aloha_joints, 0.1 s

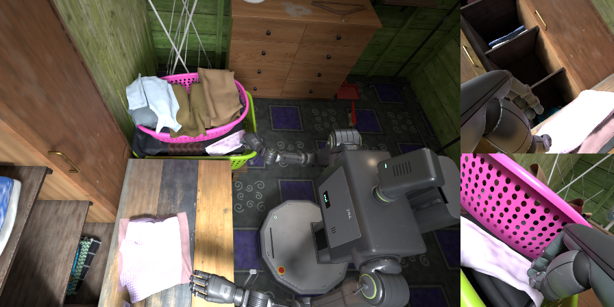R joints -16 18 124 -40 -75 63, 423 -541 316, 26 -43 -87, 46 -73 50, 0, tips 17 52 147, 25 63 150, 5 60 149, -15 61 145, -33 64 130. L joints 10 12 124 24 -52 -2, 650 213 486, 64 -25 -73, -71 18 -68, 37, tips 18 -28 148, 25 -83 149, 5 -83 149, -15 -83 145, -33 -85 130. Torso joints 520. Camera 624 276 1616, -8 -49 -87, -100 2 8
[0.167, 0.205, 2.164, 0.417, -0.914, -0.038, 0.32, 0.018, -0.028, 0.148, 0.025, -0.083, 0.149, 0.005, -0.083, 0.149, -0.015, -0.083, 0.145, -0.033, -0.085, 0.130, -0.277, 0.321, 2.169, -0.700, -1.305, 1.095, 0.00, 0.017, 0.052, 0.147, 0.025, 0.063, 0.150, 0.005, 0.060, 0.149, -0.015, 0.061, 0.145, -0.033, 0.064, 0.130, 0.520]

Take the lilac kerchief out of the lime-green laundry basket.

[0.167, 0.205, 2.163, 0.417, -0.914, -0.038, 0.32, 0.018, -0.029, 0.148, 0.025, -0.083, 0.149, 0.005, -0.083, 0.149, -0.015, -0.083, 0.145, -0.033, -0.085, 0.130, -0.265, 0.350, 2.178, -0.645, -1.352, 1.097, 0.21, 0.017, 0.031, 0.148, 0.026, 0.081, 0.151, 0.004, 0.080, 0.150, -0.015, 0.076, 0.146, -0.034, 0.081, 0.131, 0.520]
